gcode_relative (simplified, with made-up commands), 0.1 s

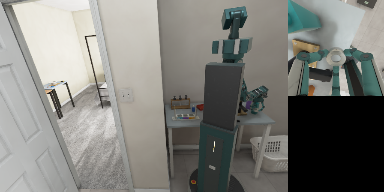R 541 -155 114, 0 0 -100, -92 -38 0, 46, tips 0 -31 151, 27 16 151, -27 16 151. Base. Camera -1124 -257 911, 66 65 -38, 66 -74 -11

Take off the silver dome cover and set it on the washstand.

G91 G1 X-1.2 Y-2.7 Z-19.4 A0.0 B0.0 C0.0 S31.5
